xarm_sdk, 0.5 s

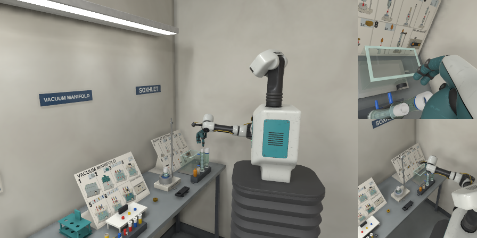R 421 -615 255, -1 -1 -100, 55 -84 0, 67, tips 15 5 124, 24 88 125, 6 88 126, -10 40 66, -22 39 60. Base. Camera 90 1046 766, 28 -94 -19, -96 -29 -1
arm.set_servo_cartesian([421.4, -615.1, 255.2, 179.8, 1.1, 33.2])
arm.set_gripper_position(595)
arm.move_thumb(14.8, 5.5, 124.1)
arm.move_index(23.8, 87.6, 125.2)
arm.move_middle(6.0, 87.6, 125.5)
arm.move_ring(-9.9, 39.8, 66.3)
arm.move_little(-21.6, 39.3, 60.0)
base.move(0.0, 0.0, 0.0)

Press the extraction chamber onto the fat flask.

arm.set_servo_cartesian([388.3, -691.5, 227.2, 180.0, 0.0, 19.9])
arm.move_thumb(14.9, 5.6, 124.1)
arm.move_index(23.7, 87.8, 125.2)
arm.move_middle(5.9, 87.8, 125.6)
arm.move_ring(-9.9, 39.9, 66.4)
arm.move_little(-21.4, 39.3, 60.0)
